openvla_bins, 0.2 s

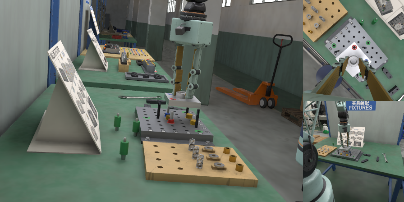R 111 -38 1249, -11 97 22, -72 -23 66, 45. Camera 351, 10 -97 -22

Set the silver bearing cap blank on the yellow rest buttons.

128 139 130 128 128 128 51
